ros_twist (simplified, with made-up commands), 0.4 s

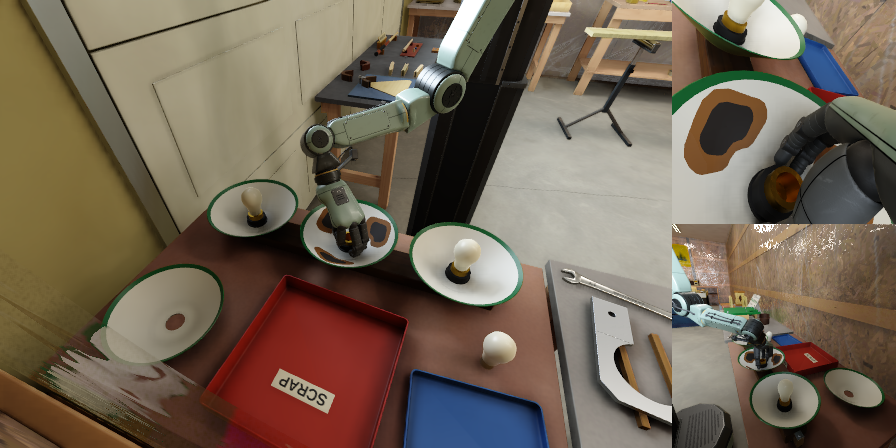R 483 -264 878, -1 0 -100, 68 73 0, 61, tips 19 16 148, 31 96 150, 8 96 150, -13 49 80. Base. Camera 1023 -114 1460, -69 -23 -69, -32 95 -1

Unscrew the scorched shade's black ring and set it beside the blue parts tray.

twist: {linear: {x: 0.002, y: 0.001, z: 0.001}, angular: {x: -0.01, y: 0.00, z: -1.54}}
gripper: {position: 0.061}
thumb: {thumb_x: 0.000, thumb_y: 0.000, thumb_z: 0.000}
index: {index_x: 0.000, index_y: 0.000, index_z: 0.000}
middle: {middle_x: 0.000, middle_y: 0.000, middle_z: 0.000}
ring: {ring_x: 0.000, ring_y: 0.000, ring_z: 0.000}
cmd_vel: {linear: {x: 0.000, y: 0.000}, angular: {z: 0.000}}
